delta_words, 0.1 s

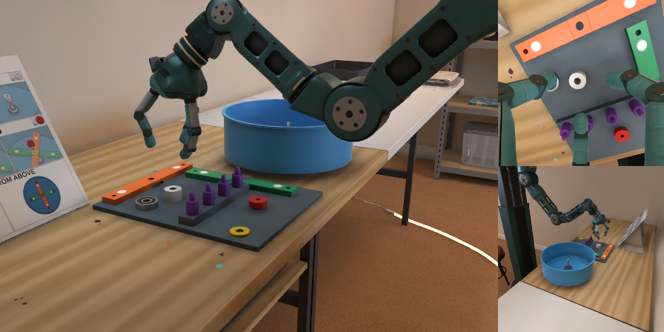R -136 254 913, -14 99 10, 98 12 14, 63, tips 0 -40 152, 34 20 152, -35 20 153. Base. Camera 370, 0 31 95, 100 -1 0

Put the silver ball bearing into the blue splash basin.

R left 29 down 22 near 34 tipnear 3 ccw 6 tipright 6 open 1t500500500i499500500m500500500 B500500500
